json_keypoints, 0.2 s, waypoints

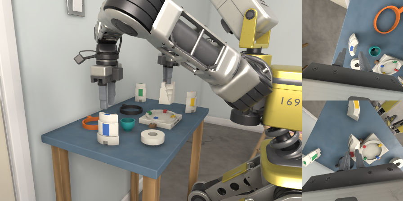R 380 -185 153, 0 0 -100, -80 60 0, 17. L 434 205 137, 0 0 -100, 13 -99 0, 38. Base. Camera 45 754 333, 39 -88 -27, -91 -41 4
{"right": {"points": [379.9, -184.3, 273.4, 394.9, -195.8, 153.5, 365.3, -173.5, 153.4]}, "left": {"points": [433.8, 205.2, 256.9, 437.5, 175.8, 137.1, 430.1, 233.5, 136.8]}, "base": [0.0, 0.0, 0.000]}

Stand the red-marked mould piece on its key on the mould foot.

{"right": {"points": [371.1, -161.7, 275.8, 376.3, -170.6, 155.8, 366.1, -153.3, 155.8]}, "left": {"points": [433.9, 204.8, 257.2, 437.6, 175.3, 137.3, 430.3, 233.1, 137.1]}, "base": [-0.2, -0.1, -0.001]}
